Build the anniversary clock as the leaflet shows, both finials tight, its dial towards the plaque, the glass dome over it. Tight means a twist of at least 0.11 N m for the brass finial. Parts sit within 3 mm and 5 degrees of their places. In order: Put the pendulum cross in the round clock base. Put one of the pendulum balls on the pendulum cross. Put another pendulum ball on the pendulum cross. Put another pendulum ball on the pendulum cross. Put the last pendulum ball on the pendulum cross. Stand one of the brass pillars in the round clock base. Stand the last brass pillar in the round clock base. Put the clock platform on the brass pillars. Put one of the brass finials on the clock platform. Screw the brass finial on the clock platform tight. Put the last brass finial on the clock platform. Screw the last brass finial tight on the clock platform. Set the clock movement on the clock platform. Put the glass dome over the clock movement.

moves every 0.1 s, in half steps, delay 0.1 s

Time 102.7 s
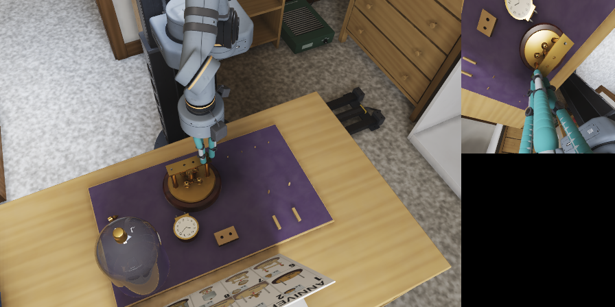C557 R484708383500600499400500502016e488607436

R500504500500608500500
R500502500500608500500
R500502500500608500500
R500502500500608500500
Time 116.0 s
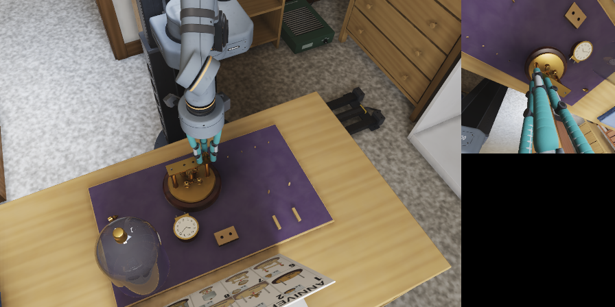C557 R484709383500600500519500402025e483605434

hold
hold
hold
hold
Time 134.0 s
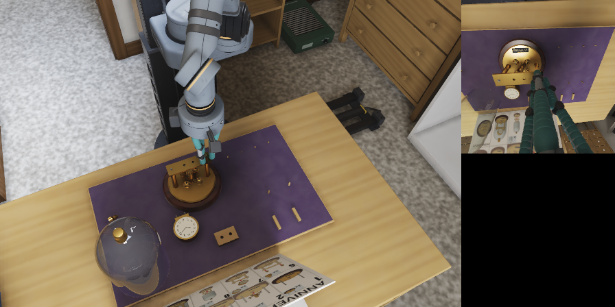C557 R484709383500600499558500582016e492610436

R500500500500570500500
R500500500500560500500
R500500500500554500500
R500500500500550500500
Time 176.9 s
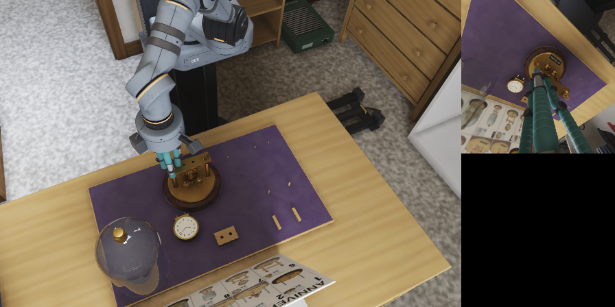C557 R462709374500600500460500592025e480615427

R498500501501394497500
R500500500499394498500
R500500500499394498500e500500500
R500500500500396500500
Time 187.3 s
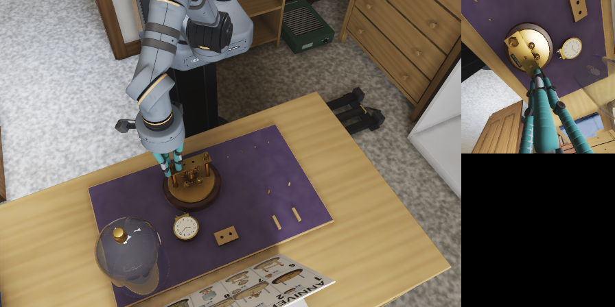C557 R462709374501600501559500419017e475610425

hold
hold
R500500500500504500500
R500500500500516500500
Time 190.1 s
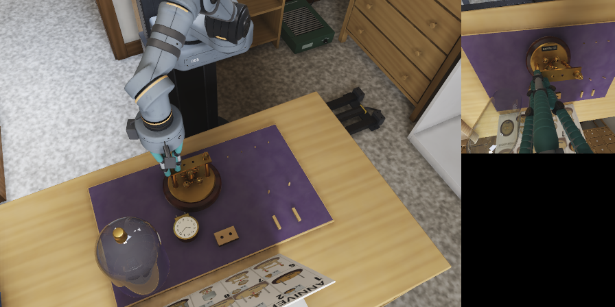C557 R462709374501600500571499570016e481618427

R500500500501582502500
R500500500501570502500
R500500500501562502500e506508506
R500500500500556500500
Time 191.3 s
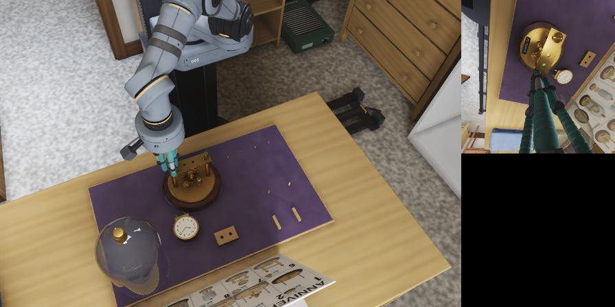C557 R462709374501600500600499494017e482620427

R500500500500514500500
R500500500500510500500
hold
hold
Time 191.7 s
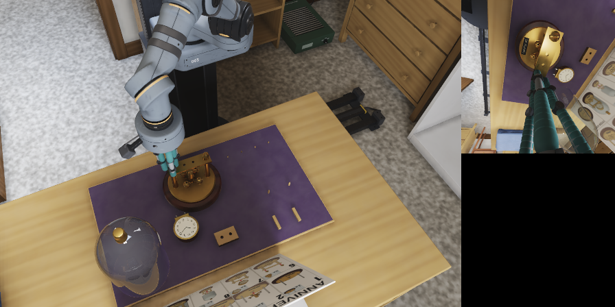C557 R462709374501600500599499488016e482620427

R500500500500510500500
R500500500500516500500
hold
hold
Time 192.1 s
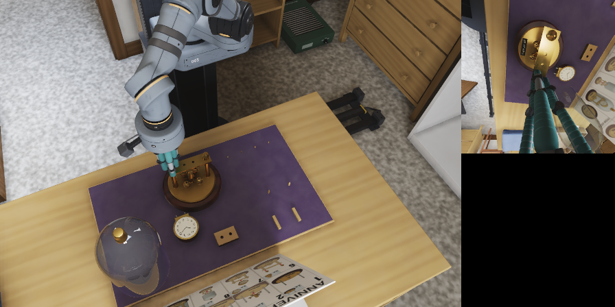C557 R462709374501600500598499481016e482620427

R500500500501510502500
R500500500501516502500
hold
R500500500500504500500
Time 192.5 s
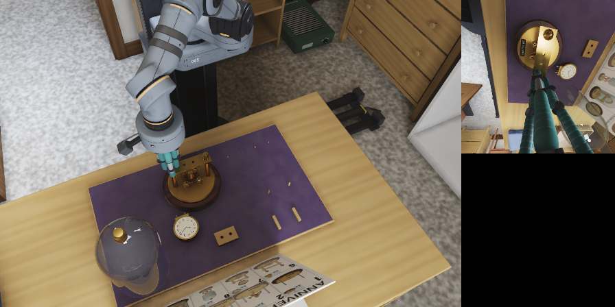C557 R462709374500600500597500474016e482620427

hold
hold
R500500500502516499500
R500500500502528499500
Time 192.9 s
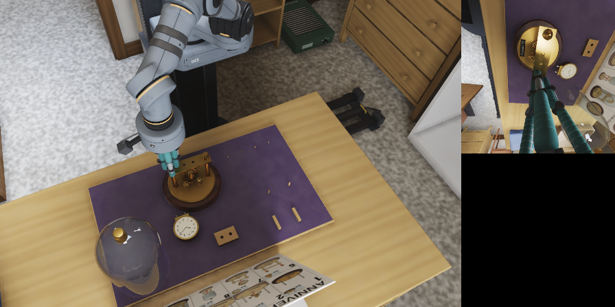C557 R462709374500600500595500470016e482621427

R500500500500520500500
hold
hold
R500500500500502500540
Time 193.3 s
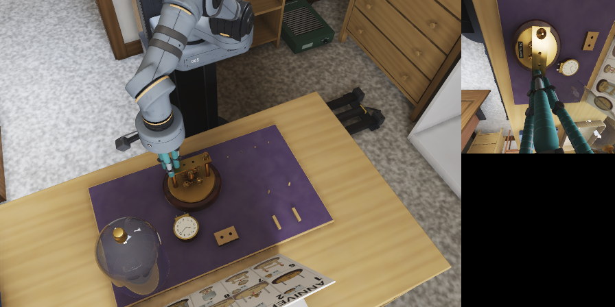C557 R462709374500600500593500462016e482621427

R500500500500502500540
R500498500500502500540
R500498500500502500540
R500500500500500500540
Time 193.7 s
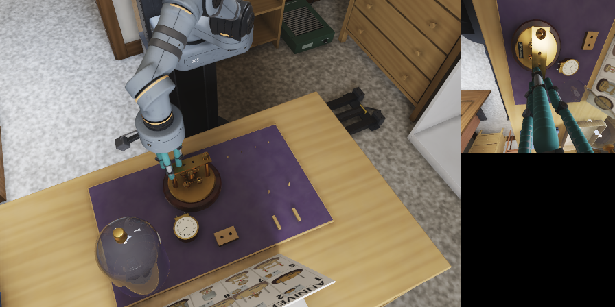C557 R462709374500600500592500461038e482621427

R500500500500500500540
R500500500500500500540
R500500500500500500532
hold
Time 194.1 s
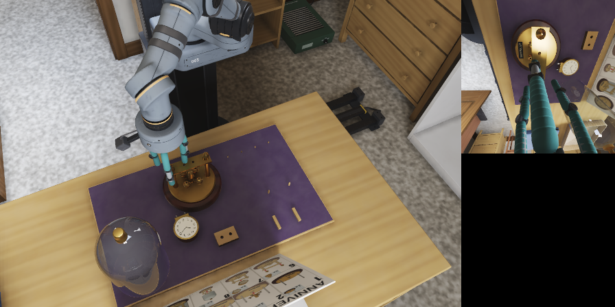C557 R462709374500600500592500461074e482621427

hold
hold
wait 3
R500498500
R501486497500496500500
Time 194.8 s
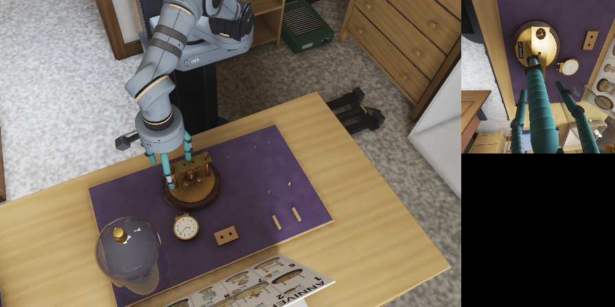C557 R462709374500600500592500461088e482620427

R502476492498490501500
R505482485496480500500
R509492476496470500500
R509498472496464500500
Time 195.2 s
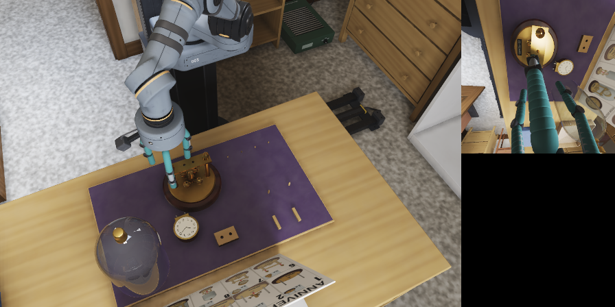C557 R464705370500600498598499479088e482620427

R507498473494462501500
R508496474492464502500
R510496473492464502500
R509496472494464501500
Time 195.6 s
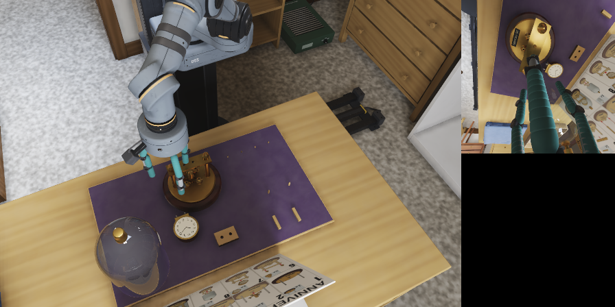C557 R465705365500600493600501504088e483620425

R509498472495464503500
R507498473493464504500
R510496473493464504500
R507498473493464504500
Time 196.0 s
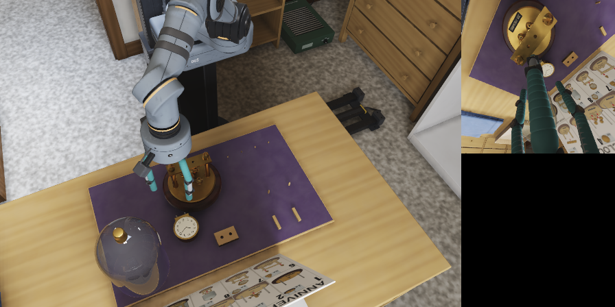C557 R467704358499599489595504532088e483621423

R507500473493464504500
R508502474494464506500
R509504476494464506500
R508506477494464506500
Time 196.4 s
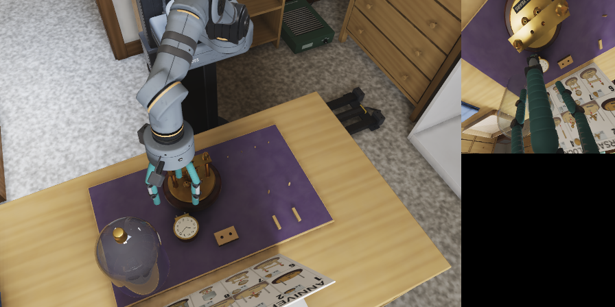C557 R469705352499599484580511560088e484621421

R505508476492464507500e506514494
R505510476492464507500e505514493
R507514480494464506500
R505520481495466507500
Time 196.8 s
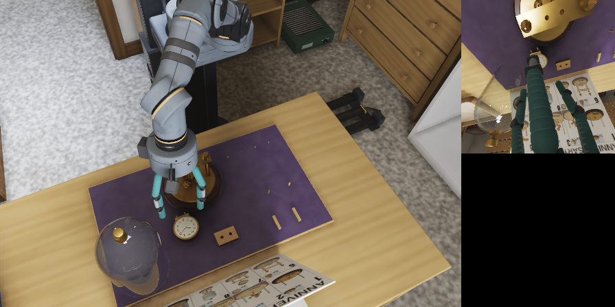C557 R470707348499598480562517577088e485624419

R503526482493466508500
R506532483493464508500
R504538486493464508500
R500546488493464508500
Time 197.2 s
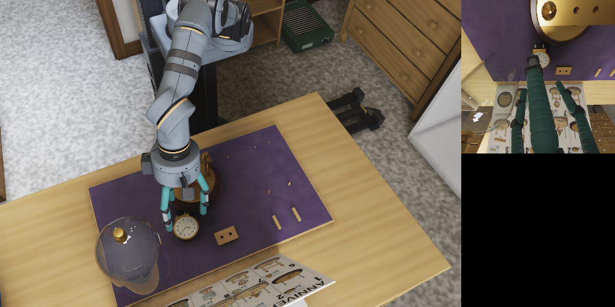C557 R471715344499597475534524591088e485626418

R497550490494466510500
R500548493494470510500
R500542493493472508500
R500530496497480506500
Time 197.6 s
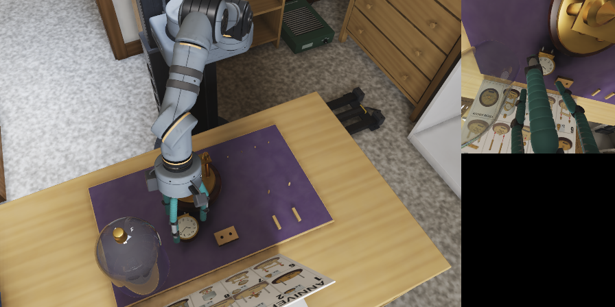C557 R471724342498596471513529595088e485630416

R499518498498488504500
hold
R500502500
R501500497500500500500
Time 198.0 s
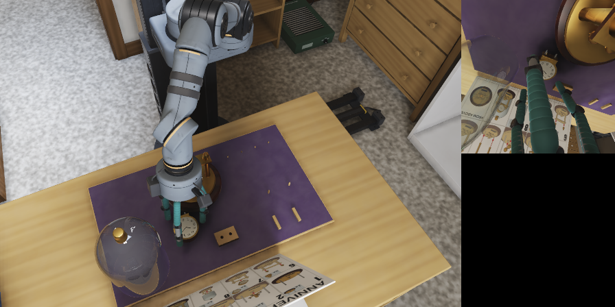C557 R471727342498595470507530595088e485631416

hold
R500500500
hold
hold
hold
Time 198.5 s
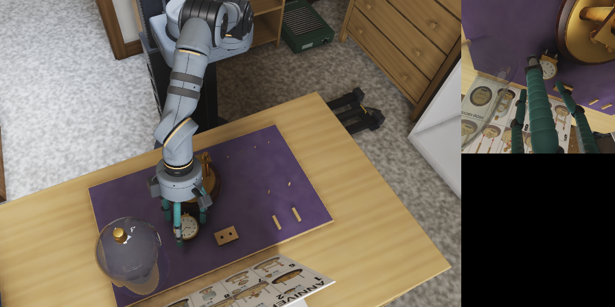C557 R471727342498595470507530595088e485631416

R501508497498498501500
R502516496
R501522495498500501500
R500524493
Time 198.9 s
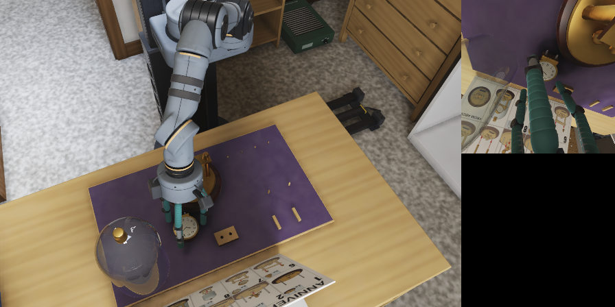C557 R471730341498595469506531595088e485633415

R500526493
R499522491
R500518493
R500512496
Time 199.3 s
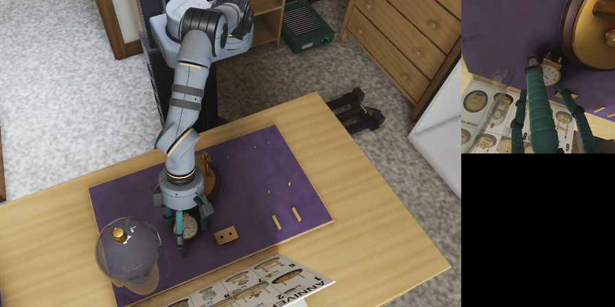C557 R471735339498595469506531595088e485636413

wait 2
R500500500
hold
R500500500498498501460
R500500500498498501460
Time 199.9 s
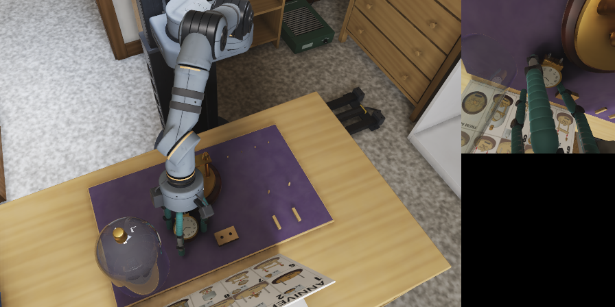C557 R471736339498595468505532595088e485637413

R500500500500500500460
R502500499502500499460
R500500500500500500460
R500500500500500500460
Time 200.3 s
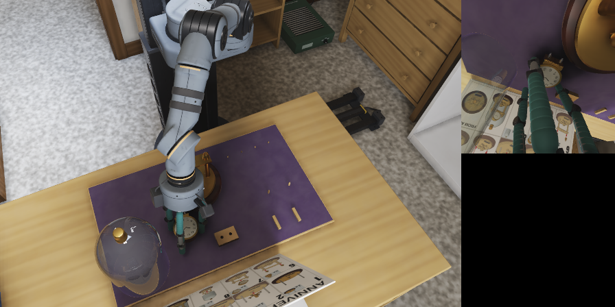C557 R471736339498595468505532595076e485637413

R500500500500500500460
hold
hold
hold
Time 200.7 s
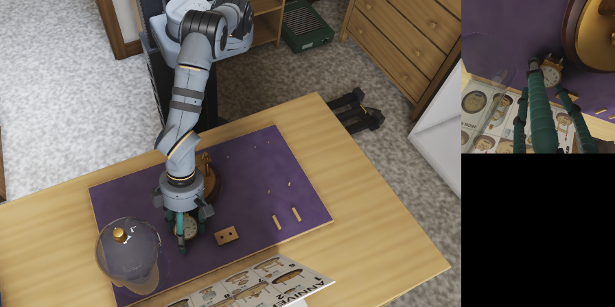C557 R471736339498595468505532595075e485637413

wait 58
R500480500
R500456500500496500500
R500426500500492500500
R500408500502490499500
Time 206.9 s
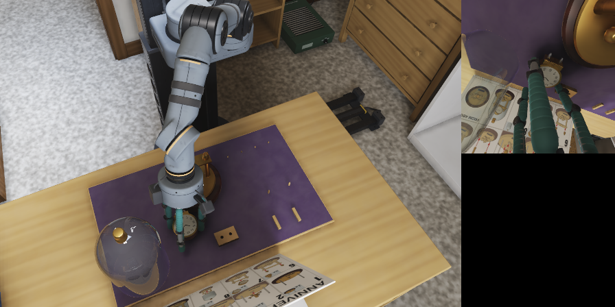C557 R471727339498595468502532595075e485632415

R500398500502490499500
R497398502502490499500
R487402510503488501500
R472410516502486499500
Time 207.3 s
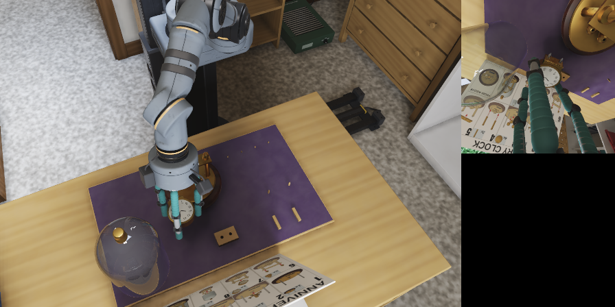C557 R469702340501595469493531595075e483622419

R446444531502486499500
R425484546502486499500
R416514551502486499500
R418528550502488499500
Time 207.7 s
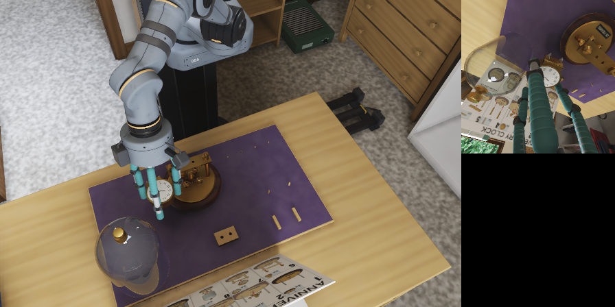C557 R456699349505595469484531594075e475617424

R418536550500490500500
R421536551501490502500e460508514
R421538551503490501500
R428544547503490501500
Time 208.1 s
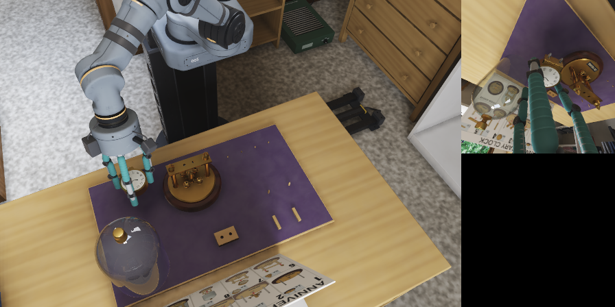C557 R438707360507595470476531592075e465618427

R432560539500488500500
R449574532500488500500
R472578519500490500500
R492576507501492502500
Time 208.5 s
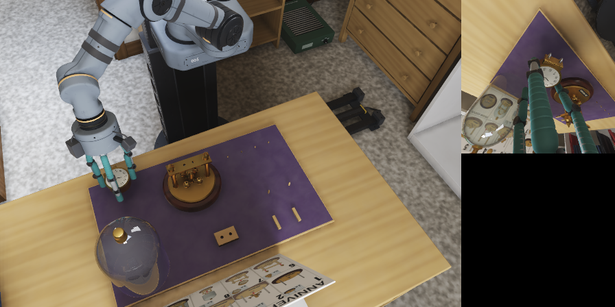C557 R426723366510595471469531590075e454624426

R501558502501494502500
R502534499
R501514502
hold
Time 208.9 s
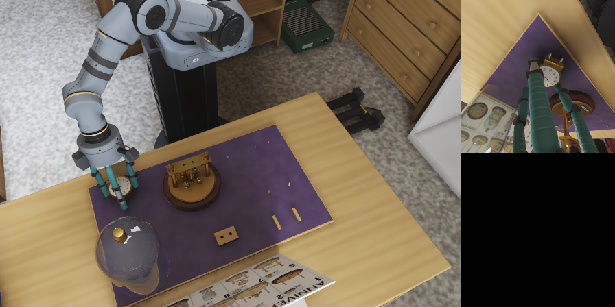C557 R426732367510595471466530589075e452629424

hold
hold
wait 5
R500502500
R500506500
